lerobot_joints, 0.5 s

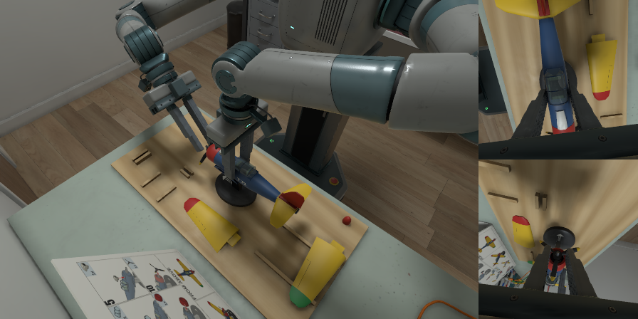R joints 61 39 -61 115 -92 65 153, 546 -17 907, 2 71 -71, -100 -3 -6, 28. L joints 104 28 -107 111 -82 76 -9, 545 96 909, 0 0 -100, 100 1 0, 42. Torso joints 645. Base. Camera 833 349 1427, -47 -40 -79, -67 74 2
{"right_j1.pos": 60.5, "right_j2.pos": 39.0, "right_j3.pos": -61.0, "right_j4.pos": 115.2, "right_j5.pos": -91.6, "right_j6.pos": 65.0, "right_j7.pos": 153.5, "right_grip.pos": 22, "left_j1.pos": 104.1, "left_j2.pos": 28.0, "left_j3.pos": -107.0, "left_j4.pos": 111.4, "left_j5.pos": -82.4, "left_j6.pos": 76.2, "left_j7.pos": -8.6, "left_grip.pos": 32, "t1.pos": 644.7, "forward.pos": 0.0, "left.pos": 0.0, "turn_left.pos": 0.0}

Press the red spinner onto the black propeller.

{"right_j1.pos": 62.3, "right_j2.pos": 45.4, "right_j3.pos": -57.0, "right_j4.pos": 118.3, "right_j5.pos": -85.3, "right_j6.pos": 67.4, "right_j7.pos": 148.6, "right_grip.pos": 30, "left_j1.pos": 104.1, "left_j2.pos": 28.1, "left_j3.pos": -107.0, "left_j4.pos": 111.5, "left_j5.pos": -82.4, "left_j6.pos": 76.2, "left_j7.pos": -8.7, "left_grip.pos": 21, "t1.pos": 644.8, "forward.pos": 0.1, "left.pos": 0.0, "turn_left.pos": 0.0}
